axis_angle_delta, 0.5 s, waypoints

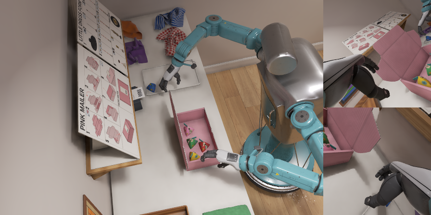R 616 -215 899, -1 1 -100, 93 38 0, 66, tips 15 7 124, 21 87 125, 4 88 125. L 527 309 992, 52 -24 -82, -74 35 -57, 66, tips 15 -7 125, 21 -87 126, 4 -87 125. Base. Camera 681 882 2213, 1 -59 -80, -98 15 -12

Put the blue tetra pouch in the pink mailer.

right position: 10.8 -10.0 -2.3; rotation: -0.01 -0.01 -1.00 37.6; gripper: 6.6; thumb: -0.1 -0.1 0.0; index: 0.0 0.1 0.0; middle: 0.0 0.1 0.0
left position: 0.0 0.0 0.0; rotation: 0.24 -0.95 -0.19 0.1; gripper: 6.6; thumb: 0.0 0.0 0.0; index: 0.0 0.0 0.0; middle: 0.0 0.0 0.0
base: 0.0 0.0 0.0
